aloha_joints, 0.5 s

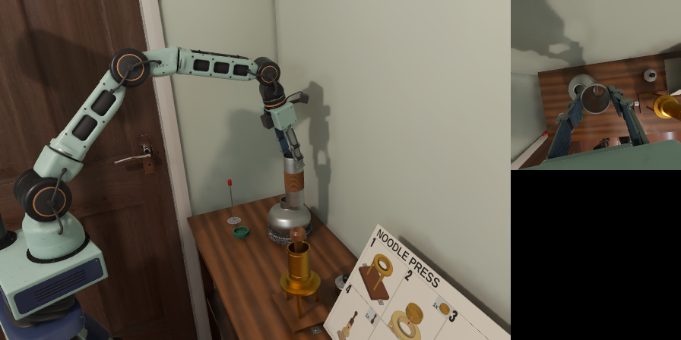R joints 1 42 -24 65 18 61 -11, 687 -159 309, 24 -6 -97, -22 -97 1, 56. Torso joints 379. Camera -172 -1095 876, 55 72 -43, 77 -63 -8
[0.009, 0.742, -0.413, 1.141, 0.322, 1.066, -0.187, 0.41, 0.379]

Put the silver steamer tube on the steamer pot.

[-0.050, 0.802, -0.375, 0.981, 0.304, 1.155, -0.154, 0.33, 0.379]
